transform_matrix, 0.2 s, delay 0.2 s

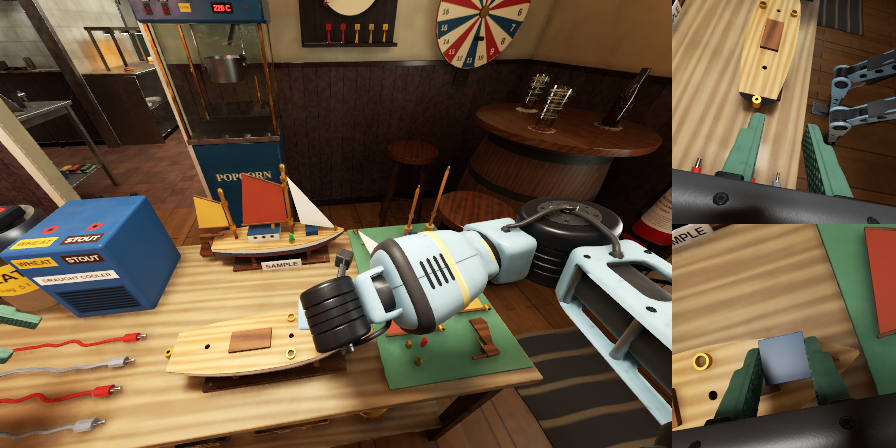R 449 -42 141, 51 -5 -86, -10 -100 1, 37. L 394 389 270, 0 -71 -71, -100 0 0, 34. Base. Head -8 39. Camera 189 -11 585, 77 -10 -63, -13 -99 0
right matrix: 0.857 -0.097 0.506 0.449 -0.081 -0.995 -0.054 -0.042 0.509 0.005 -0.861 0.141; gripper: 0.037
left matrix: 0.003 -1.000 0.002 0.394 -0.708 -0.003 -0.706 0.389 0.706 0.001 -0.708 0.270; gripper: 0.034
base: 0.000 0.000 0.000
head: -0.134 0.686

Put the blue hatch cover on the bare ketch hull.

right matrix: 0.860 -0.007 0.511 0.435 -0.004 -1.000 -0.007 -0.013 0.511 0.004 -0.860 0.130; gripper: 0.033
left matrix: 0.003 -1.000 0.002 0.394 -0.708 -0.003 -0.706 0.389 0.706 0.000 -0.708 0.270
head: -0.133 0.684
